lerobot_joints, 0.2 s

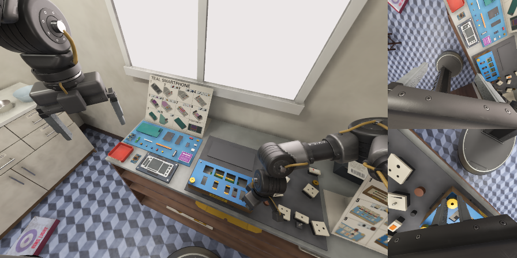R joints 77 31 -115 124 -69 -26 145, 356 -215 871, 0 0 -100, -58 82 0, 22. L joints 145 39 -115 131 -71 39 -152, 380 259 1267, 0 0 -100, 48 -88 0, 110. Torso joints 839. Base. Camera 130 5 1535, 69 4 -72, 6 -100 0
{"right_j1.pos": 77.3, "right_j2.pos": 31.1, "right_j3.pos": -114.5, "right_j4.pos": 123.5, "right_j5.pos": -69.3, "right_j6.pos": -26.1, "right_j7.pos": 144.9, "right_grip.pos": 20, "left_j1.pos": 145.4, "left_j2.pos": 39.2, "left_j3.pos": -115.0, "left_j4.pos": 131.3, "left_j5.pos": -71.3, "left_j6.pos": 39.3, "left_j7.pos": -152.3, "left_grip.pos": 100, "t1.pos": 839.1, "forward.pos": 0.0, "left.pos": 0.0, "turn_left.pos": 0.0}

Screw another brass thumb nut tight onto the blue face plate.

{"right_j1.pos": 76.7, "right_j2.pos": 31.3, "right_j3.pos": -113.6, "right_j4.pos": 123.5, "right_j5.pos": -70.1, "right_j6.pos": -26.2, "right_j7.pos": 157.4, "right_grip.pos": 34, "left_j1.pos": 145.4, "left_j2.pos": 39.2, "left_j3.pos": -115.0, "left_j4.pos": 131.3, "left_j5.pos": -71.3, "left_j6.pos": 39.3, "left_j7.pos": -152.2, "left_grip.pos": 100, "t1.pos": 839.1, "forward.pos": 0.0, "left.pos": 0.0, "turn_left.pos": 0.0}
